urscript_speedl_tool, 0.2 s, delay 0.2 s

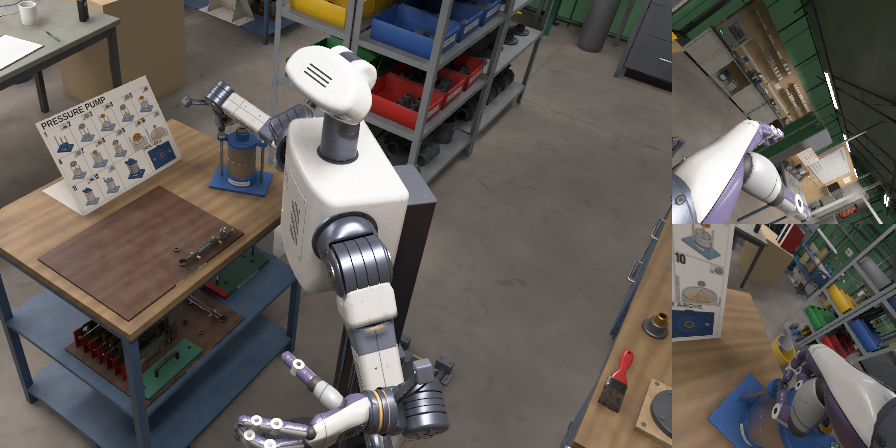R -239 1146 1796, 8 100 1, -8 -1 100, 5, tips 18 33 106, 19 61 107, 6 45 63, -10 43 56, -22 42 51. L -11 732 529, -90 -16 40, 41 -3 91, 96, tips 15 12 123, 21 -106 124, 4 -106 125, -13 -107 122, -28 -104 102. Base. Camera 1324, 7 63 77, 99 -11 0

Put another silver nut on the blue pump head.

speedl(in_tool([0.002, -0.007, 0.000, 0.09, 0.00, 1.34]), a=5) # right
rq_move(255) # right
set_thumb([0.000, 0.000, 0.000]) # right
set_index([0.000, 0.000, 0.000]) # right
set_middle([0.000, 0.000, 0.000]) # right
set_ring([0.000, 0.000, 0.000]) # right
set_little([0.000, 0.000, 0.000]) # right
speedl(in_tool([0.000, 0.000, 0.000, 0.00, 0.00, 0.00]), a=5) # left
rq_move(0) # left
set_thumb([0.000, 0.000, 0.000]) # left
set_index([0.000, 0.000, 0.000]) # left
set_middle([0.000, 0.000, 0.000]) # left
set_ring([0.000, 0.000, 0.000]) # left
set_little([0.000, 0.000, 0.000]) # left
set_base([0.000, 0.000, 0.00])
